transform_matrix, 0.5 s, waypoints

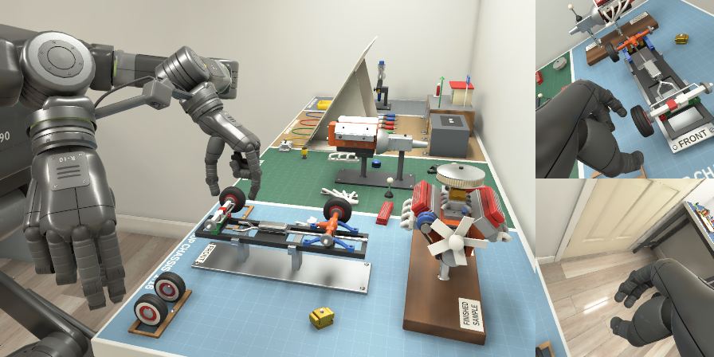R 513 -321 912, 0 0 -100, 62 -78 0, 19, tips 15 30 124, 24 64 125, 6 64 125, -10 40 66, -22 40 59. L 519 24 869, 0 -19 -98, -100 -1 0, 34, tips 15 -13 124, 15 -80 126, 6 -44 74, -10 -40 66, -22 -39 60. Base. Camera 790 -640 1181, -28 88 -38, 96 29 -2
right matrix: 0.781 0.624 0.002 0.513 0.624 -0.781 0.002 -0.321 0.002 0.000 -1.000 0.912; gripper: 0.019; thumb: 0.015 0.030 0.124; index: 0.024 0.064 0.125; middle: 0.006 0.064 0.125; ring: -0.010 0.040 0.066; little: -0.022 0.040 0.059
left matrix: 0.006 -1.000 0.001 0.519 -0.982 -0.007 -0.188 0.024 0.188 0.001 -0.982 0.869; gripper: 0.034; thumb: 0.015 -0.013 0.124; index: 0.015 -0.080 0.126; middle: 0.006 -0.044 0.074; ring: -0.010 -0.040 0.066; little: -0.022 -0.039 0.060
base: 0.000 0.000 0.000

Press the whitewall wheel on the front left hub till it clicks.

right matrix: 0.781 0.624 0.002 0.513 0.624 -0.781 0.000 -0.320 0.002 0.001 -1.000 0.912; gripper: 0.020; little: -0.021 0.040 0.059
left matrix: 0.005 -1.000 0.006 0.492 -0.877 -0.007 -0.480 0.015 0.480 -0.003 -0.877 0.869; middle: 0.006 -0.043 0.074; ring: -0.010 -0.041 0.065; little: -0.021 -0.039 0.059
